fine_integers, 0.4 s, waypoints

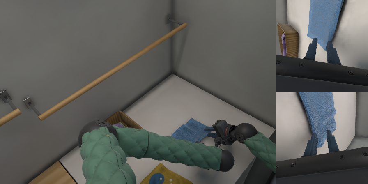R 747 -152 55, 64 42 -64, 55 32 77, 24. L 669 -19 53, 67 36 -65, -56 -33 -76, 24. Base. Camera 130 243 1037, 71 -9 -70, -21 -97 -10
74697,-15217,5533,12443,22131,10544,2382,66893,-1940,5338,-20268,11786,-5751,2432,0,0,0

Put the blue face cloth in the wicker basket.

74383,-15349,5688,12420,22110,10576,2382,66596,-2211,5539,-20285,11782,-5709,2432,-1,-2,-2
